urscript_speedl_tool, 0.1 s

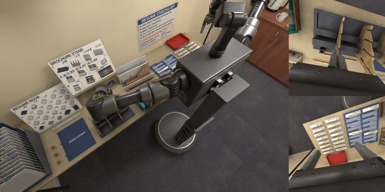R 523 753 1079, 0 100 0, -83 0 -55, 110. L -291 1036 477, -2 100 3, -79 0 -61, 4. Base. Camera 1184, -3 87 49, 100 3 0

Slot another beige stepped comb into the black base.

speedl(in_tool([0.000, 0.000, 0.000, 0.00, 0.00, 0.00]), a=5) # right
rq_move(0) # right
speedl(in_tool([-0.013, 0.006, 0.026, 0.05, 0.10, 0.00]), a=5) # left
rq_move(254) # left
set_base([0.000, 0.000, 0.00])
